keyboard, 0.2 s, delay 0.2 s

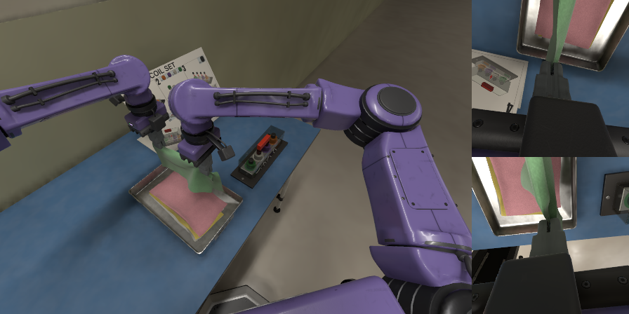R -81 420 310, 0 100 -1, 54 0 84, 2. L -232 421 407, 0 100 0, -54 0 -84, 2. Base. Head -12 50. Camera 605, 0 77 64, 100 0 0

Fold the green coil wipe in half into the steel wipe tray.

R> a3 f1 s7 x2 L> a3 f1 s7 x1
